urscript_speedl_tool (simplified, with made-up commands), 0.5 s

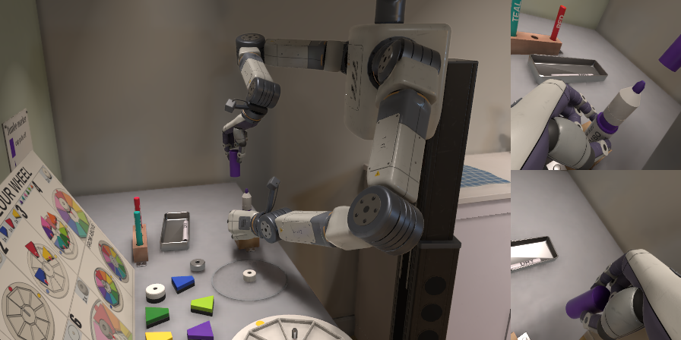R -62 337 1207, -1 100 -1, -69 0 73, 13, tips 15 27 124, 16 66 125, 7 44 63, -10 42 57, -22 41 51. L -26 492 1109, 13 44 89, 99 0 -14, 12, tips 15 -29 124, 15 -67 125, 7 -45 63, -11 -43 56, -22 -42 51. Camera 568, 0 30 95, 100 0 0

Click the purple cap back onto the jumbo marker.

right: speedl(in_tool([0.061, -0.159, -0.002, 0.00, 0.00, 0.00]), a=5)
right: rq_move(255)
right: set_thumb([0.000, 0.000, 0.000])
right: set_index([0.000, 0.000, 0.000])
right: set_middle([0.000, 0.000, 0.000])
right: set_ring([0.000, 0.000, 0.000])
right: set_little([0.000, 0.000, 0.000])
left: speedl(in_tool([0.000, 0.000, 0.000, 0.00, 0.00, 0.00]), a=5)
left: rq_move(255)
left: set_thumb([0.000, 0.000, 0.000])
left: set_index([0.000, 0.000, 0.000])
left: set_middle([0.000, 0.000, 0.000])
left: set_ring([0.000, 0.000, 0.000])
left: set_little([0.000, 0.000, 0.000])
